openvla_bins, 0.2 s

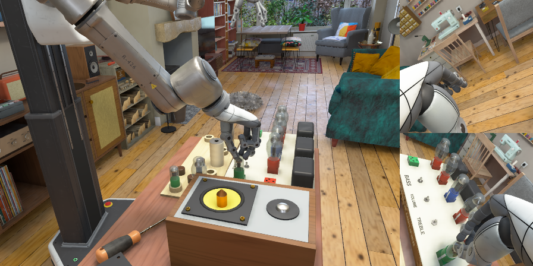R 99 51 745, 6 92 39, 93 -19 30, 4, tips 17 42 133, 26 61 135, 7 63 136, -11 43 71. L 190 -436 1194, 5 91 40, -99 1 11, 104, tips 9 10 133, 25 -112 135, 7 -113 135, -11 -113 131. Camera 488, -5 -91 -40

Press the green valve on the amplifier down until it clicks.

130 118 123 128 128 128 9 127 125 129 128 131 129 128 130 129 128 128 128 129 128 128 128 128 128 255 128 128 128 128 128 128 128 128 128 128 128 128
